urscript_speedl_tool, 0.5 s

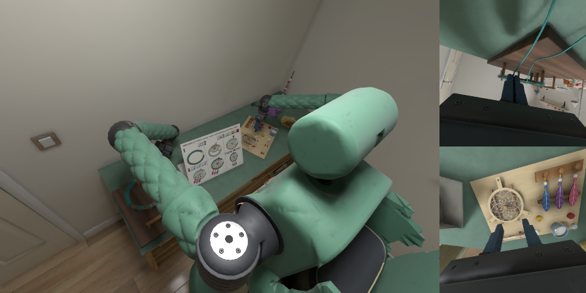R 432 960 1044, 0 100 -1, 48 1 88, 41. L -218 1038 691, -35 52 -78, 91 -1 -41, 2. Base. Camera 1130, 12 76 64, 99 -16 0

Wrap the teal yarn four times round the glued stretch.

speedl(in_tool([0.000, 0.000, 0.000, 0.00, 0.00, 0.00]), a=5) # right
rq_move(161) # right
speedl(in_tool([-0.008, 0.015, 0.188, -0.41, -0.18, -0.22]), a=5) # left
rq_move(244) # left
set_base([0.000, 0.000, 0.000])
